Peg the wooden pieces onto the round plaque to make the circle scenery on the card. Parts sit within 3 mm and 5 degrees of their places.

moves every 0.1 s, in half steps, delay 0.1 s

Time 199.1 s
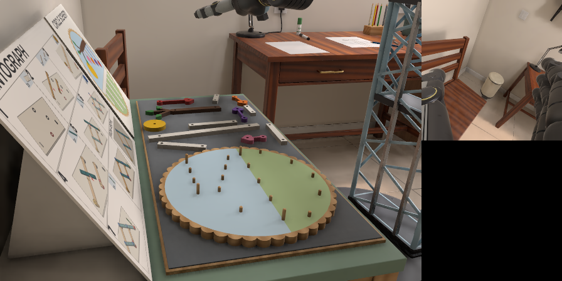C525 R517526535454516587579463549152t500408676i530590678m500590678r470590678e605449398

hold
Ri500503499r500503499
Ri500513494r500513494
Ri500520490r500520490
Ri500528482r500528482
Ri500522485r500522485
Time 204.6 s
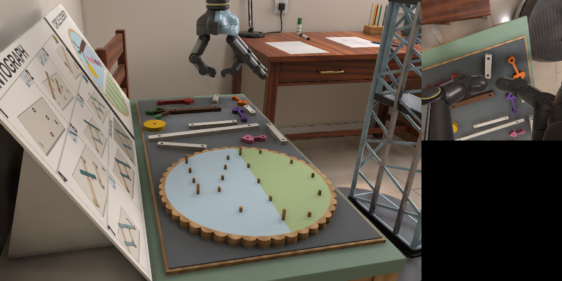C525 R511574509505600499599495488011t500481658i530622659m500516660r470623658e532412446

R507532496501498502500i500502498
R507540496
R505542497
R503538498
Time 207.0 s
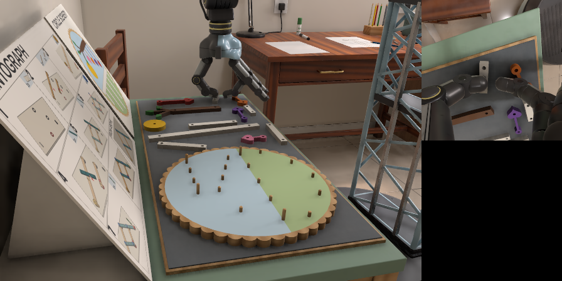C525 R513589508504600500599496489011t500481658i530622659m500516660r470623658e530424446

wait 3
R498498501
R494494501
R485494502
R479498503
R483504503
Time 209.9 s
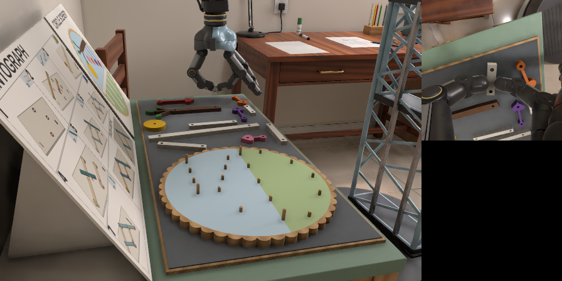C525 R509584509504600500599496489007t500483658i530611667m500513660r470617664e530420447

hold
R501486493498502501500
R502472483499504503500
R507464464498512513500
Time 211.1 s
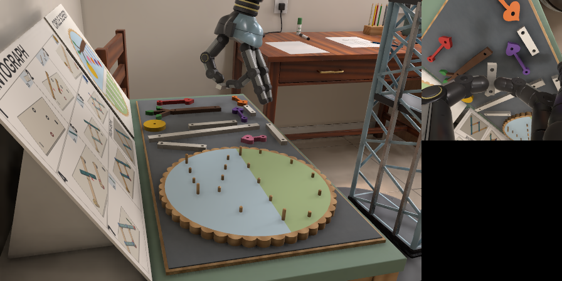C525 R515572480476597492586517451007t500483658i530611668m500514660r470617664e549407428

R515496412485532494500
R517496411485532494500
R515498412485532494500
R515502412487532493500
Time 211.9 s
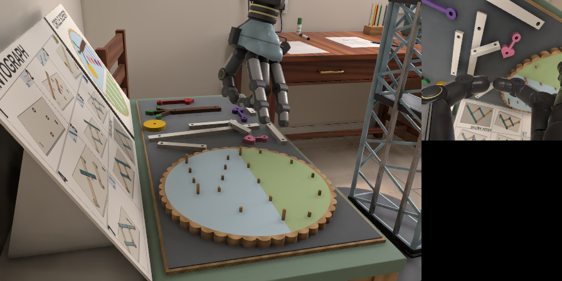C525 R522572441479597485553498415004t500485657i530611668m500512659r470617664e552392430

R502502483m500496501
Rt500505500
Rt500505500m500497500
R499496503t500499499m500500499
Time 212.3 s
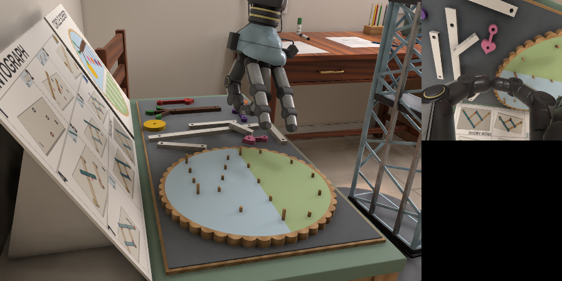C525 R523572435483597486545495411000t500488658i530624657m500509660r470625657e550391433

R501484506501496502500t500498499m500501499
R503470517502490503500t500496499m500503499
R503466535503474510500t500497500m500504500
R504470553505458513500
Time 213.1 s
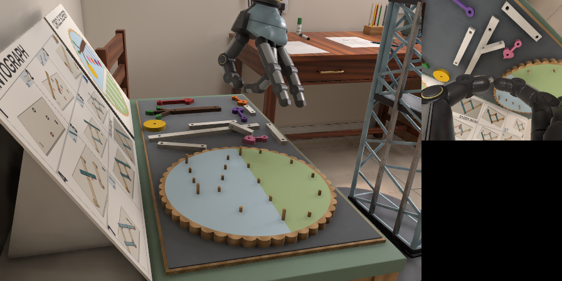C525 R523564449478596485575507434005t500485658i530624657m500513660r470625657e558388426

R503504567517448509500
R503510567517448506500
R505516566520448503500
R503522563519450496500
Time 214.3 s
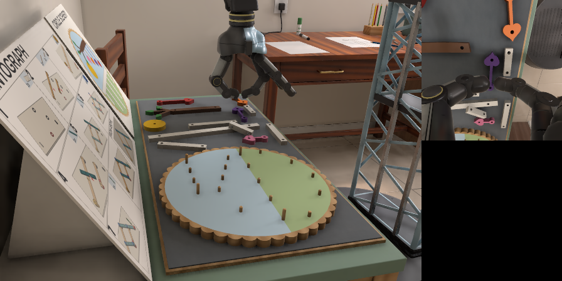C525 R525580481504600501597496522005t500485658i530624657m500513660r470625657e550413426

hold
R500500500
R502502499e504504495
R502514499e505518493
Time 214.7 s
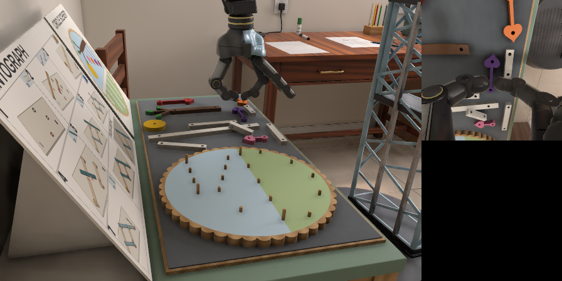C525 R525581481504600501598496522005t500485658i530624657m500513660r470625657e549414426

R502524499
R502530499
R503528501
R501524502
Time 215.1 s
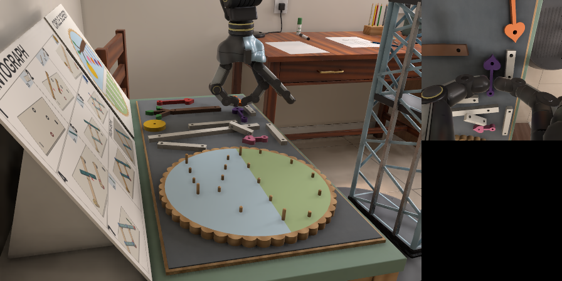C525 R525585480504600501598495521005t500485658i530624657m500513660r470625657e550419425

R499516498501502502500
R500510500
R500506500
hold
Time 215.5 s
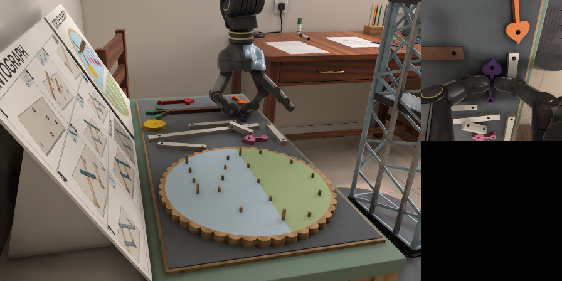C525 R525589480504600501598496521005t500485658i530624657m500513660r470625657e549422425

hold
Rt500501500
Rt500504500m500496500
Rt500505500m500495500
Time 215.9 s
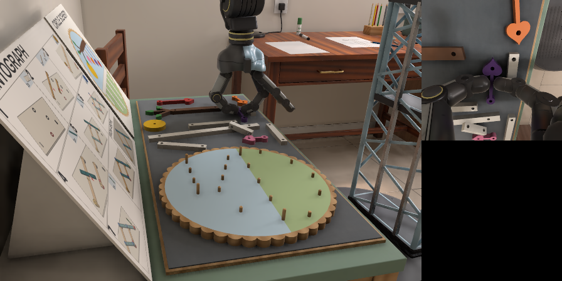C525 R525590480504600501598496521005t500485658i530624657m500513660r470625657e549423425

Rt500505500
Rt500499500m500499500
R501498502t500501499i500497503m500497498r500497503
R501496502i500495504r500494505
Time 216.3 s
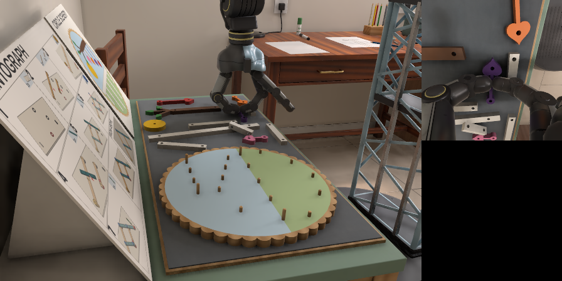C525 R525590480504600501598496521000t500488658i530624657m500510660r470625657e549422425

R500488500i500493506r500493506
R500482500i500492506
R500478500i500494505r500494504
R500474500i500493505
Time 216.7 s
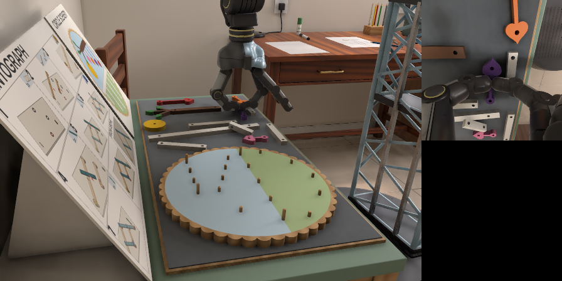C525 R525587480504600501598496521000t500488658i530618662m500509660r470618662e550420425

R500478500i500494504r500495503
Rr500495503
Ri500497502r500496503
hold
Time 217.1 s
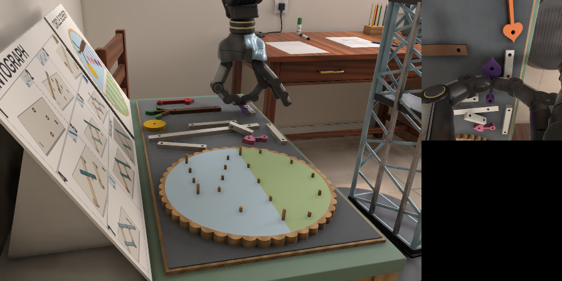C525 R525583481504600501598496521000t500488658i530611667m500509660r470612666e550416425

hold
R500492496
R498478492
R496468480497508506500
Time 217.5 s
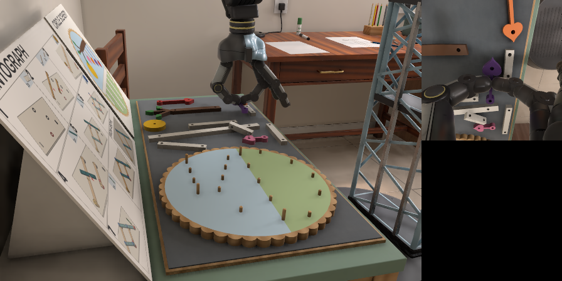C525 R525583480504600501598496521000t500488658i530609668m500509660r470610668e550416425

R493464463493522516500
R492468449489530522500
R490474441486532524500
R489482440483534523500
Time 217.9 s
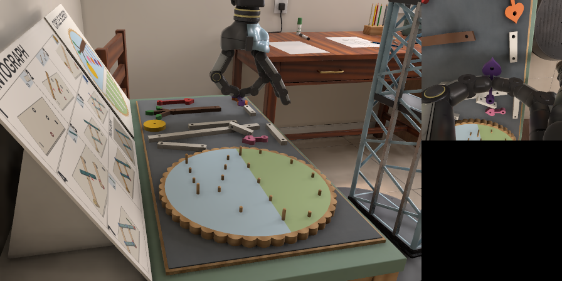C525 R523576473494600497600506507000t500488658i530609668m500509660r470610668e556408422

R487484436481536520500
R486486434482538512500
R484490431483538507500
R484492431485536502500
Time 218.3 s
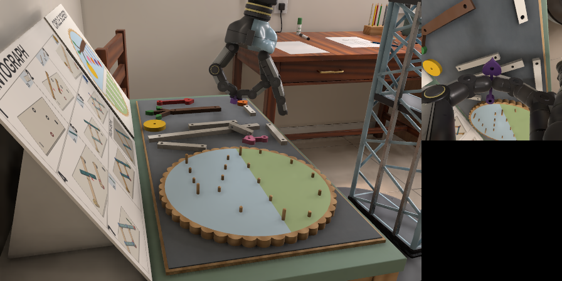C525 R521572459479597488596518479000t500488658i530609668m500509660r470610668e563405417

R485494428485536497500
R485496428485538494500
R483496429485538494500
R483498429487536493500
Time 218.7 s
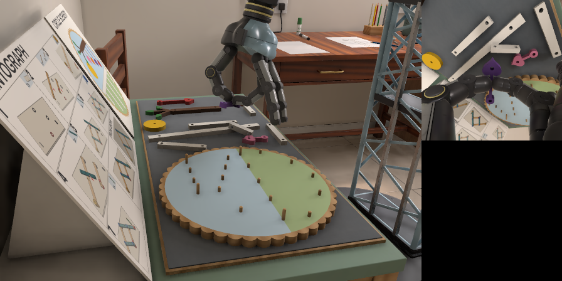C525 R518571444476596484586513451000t500488658i530609668m500509660r470610668e561398421

R483500429486536492500
R483502429486538492500
R482502430488538491500
R485506428490536487500
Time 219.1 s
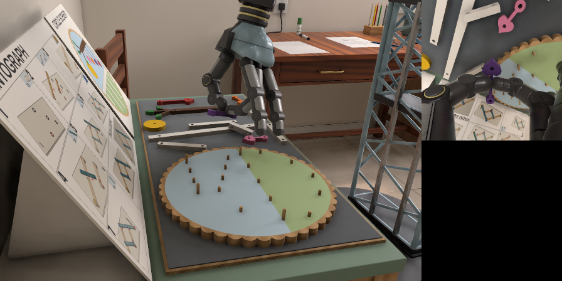C525 R514571428476595482569503428000t500488658i530609668m500509660r470610668e556393426

R484510431496536481500
R482512435501536477500
R481512437505534472500
R483516441509532472500
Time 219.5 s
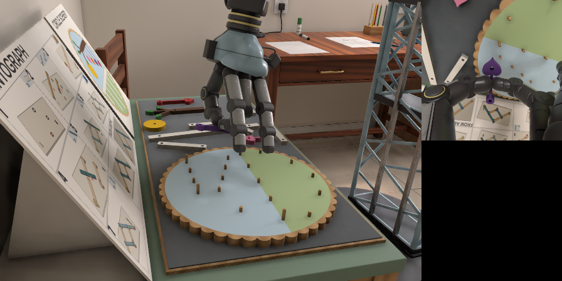C525 R511573413483597485547494412000t500488658i530609668m500509660r470610668e545393436

R482520443512530473500
R491524455511522478500
R493524472505510488500
R498518488
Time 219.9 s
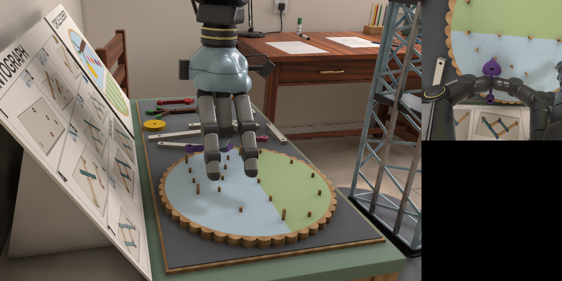C525 R508577402500600495526496403000t500488658i530609668m500509660r470610668e532403448

hold
R500502500
hold
R500500500500502500500
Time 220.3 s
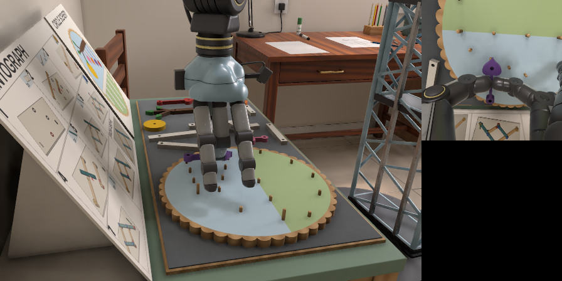C525 R508579400501600496525495403000t500488658i530609668m500509660r470610668e531406448

R503500501
R506502503500502500500
R505506504
R502508503
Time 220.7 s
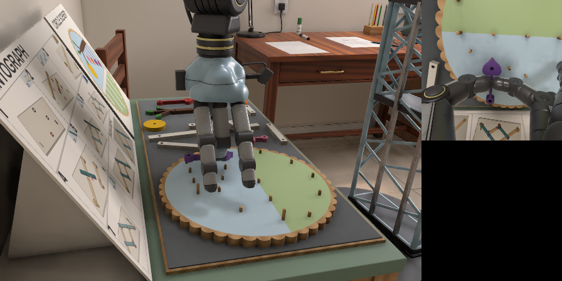C525 R508580400501600496523495403000t500488658i530609668m500509660r470610668e532406448

R501510502
R500512500
R500512500
R500510500
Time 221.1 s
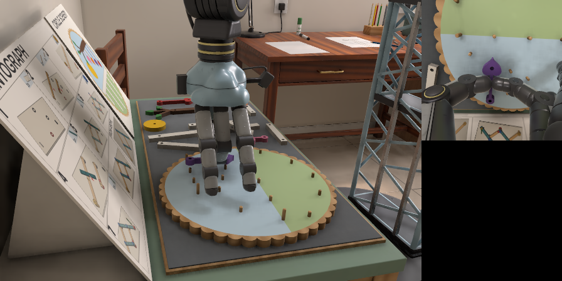C525 R509582401501600496523495403000t500488658i530609668m500509660r470610668e531408447

R500510500
R500510500
R500512500
R500510500
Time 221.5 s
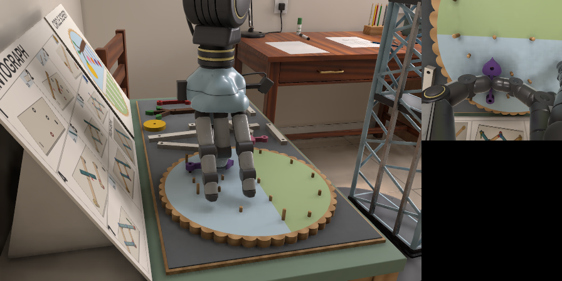C525 R509584401501600496523495403000t500488658i530609668m500509660r470610668e531410447

R501508502
hold
hold
hold
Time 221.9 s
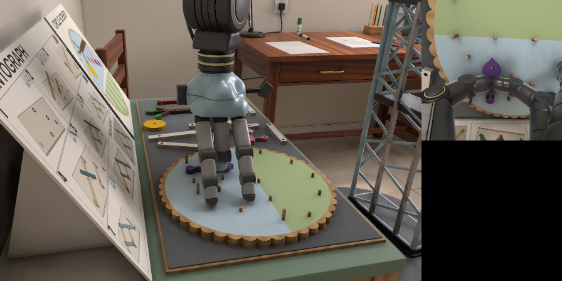C525 R509586401501600496523495403000t500488658i530609668m500509660r470610668e531412447

hold
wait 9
Rm500498499
Rt500501500m500499500
Rt500499500m500501500
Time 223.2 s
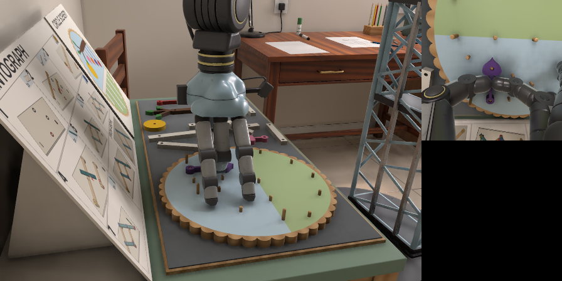C525 R509586401501600496523495403000t500488658i530609668m500509660r470610668e531412447

hold
Rt500497500i500507495m500504500r500507495
Rt500497500i500511492r500511492
Ri500512492r500512491
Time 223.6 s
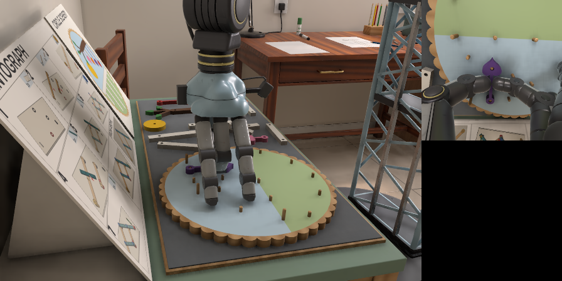C525 R509586401501600496523495403002t500486658i530612666m500511660r470612667e531412447

Ri500509493r500509493
R501494502i500505496
R502478503498498501500i500503497r500503497
R504466511496490505500t500499500m500501500
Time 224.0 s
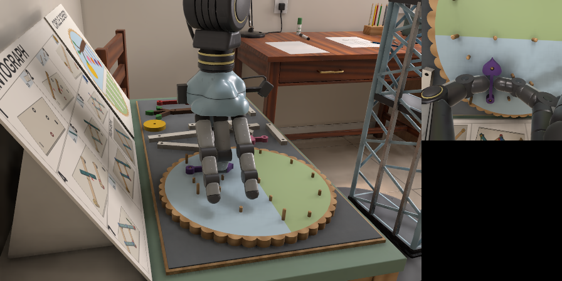C525 R509585401501600495523495403005t500485658i530623658m500513660r470623658e531411447

R508460523492474514500
R512462530488460523500
R515470531490454526500t500499500
R516476532492454527500
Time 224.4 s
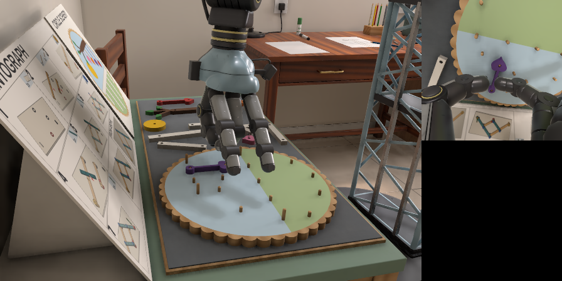C525 R510577406491599487545493411007t500484658i530624657m500514660r470624657e535400445

R514480533497452527500e597480407
R516482537501450527500e603496406
R515486540506446524500e594504418
R513488541512442521500
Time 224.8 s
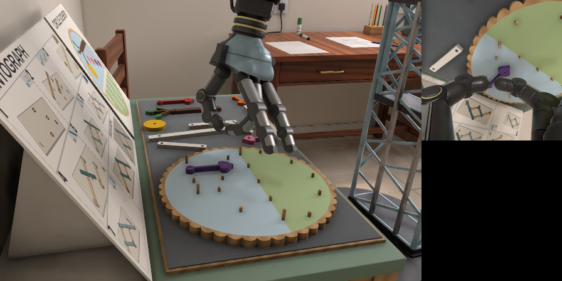C525 R514573413479596480574502433007t500484658i530624657m500514660r470624657e553395428

R513490543516440516500
R515492544518440515500
R515494544518440513500
R517496543518440513500
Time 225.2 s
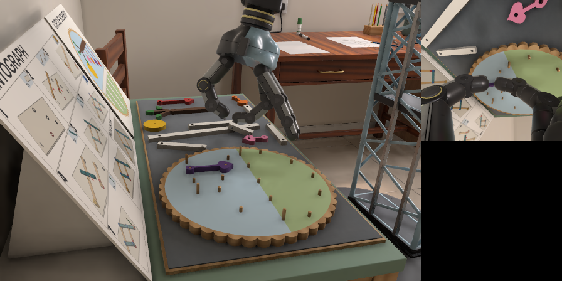C525 R516571422477595480595517473007t500484658i530624657m500514660r470624657e568397416

R515500544518440513500
R517502543518440513500
R516502541519442510500
R513504541524444507500
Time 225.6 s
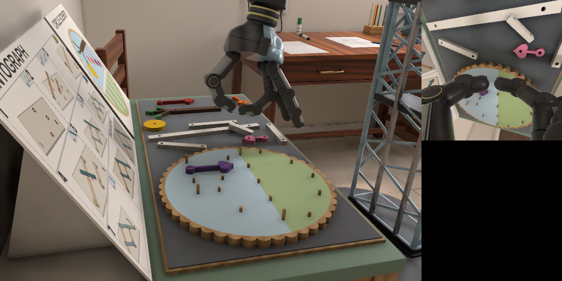C525 R520571432477596482594526520007t500484658i530624657m500514660r470624657e581405407

R512506539531446503500
R512508534537448497500
R511508528537456493500
R508510523535466492500
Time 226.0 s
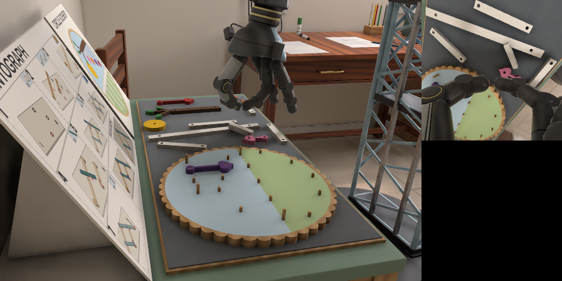C525 R523573440482598496577517561007t500483658i530624657m500514660r470624657e590411402

R506510519532472491500e500500500
R504510516531474490500e531530485
R503514514532472487500e561564473
R506518515532474487500
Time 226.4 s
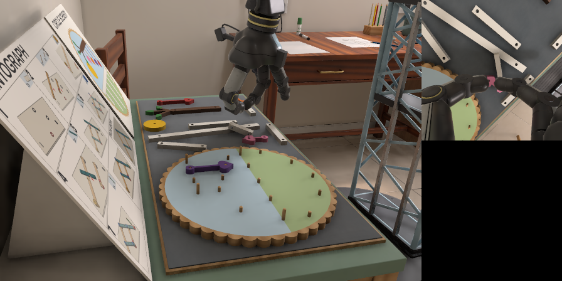C525 R524575445487598515562496579007t500483658i530624657m500514660r470624657e593413401

R505522513523482492500
R504524511511490496500
R502518508
R501506502502500499500
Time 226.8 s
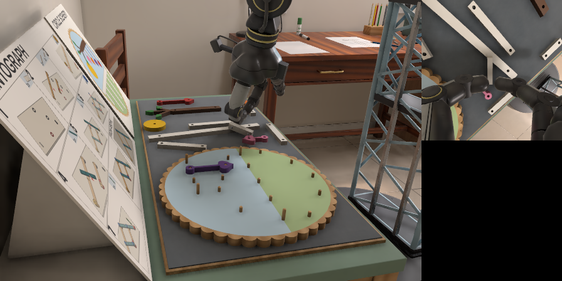C525 R525579448490596528551481584007t500483658i530624657m500514660r470624657e601426398

hold
hold
R497508502497496499500
R495516503497492499500
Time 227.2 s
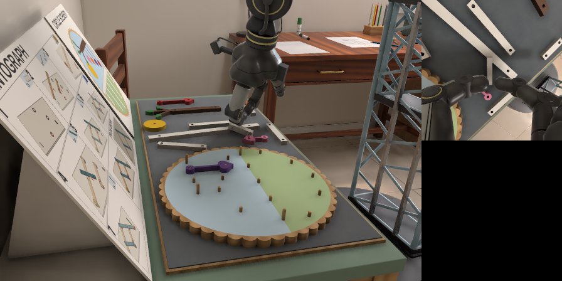C525 R525580448491596528551480584007t500483658i530624657m500514660r470624657e602427397

R494524506499492498500
R497526506
R498522505
R498518505
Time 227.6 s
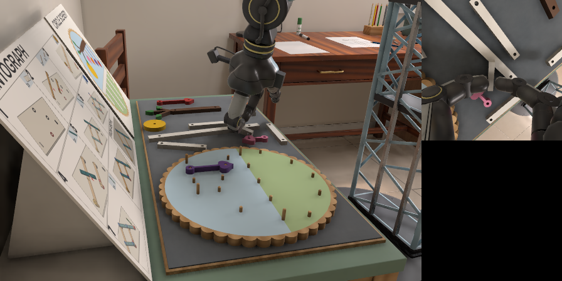C525 R524585448490596527547481586007t500483658i530624657m500514660r470624657e598429398

R497510504
R499506503
hold
hold
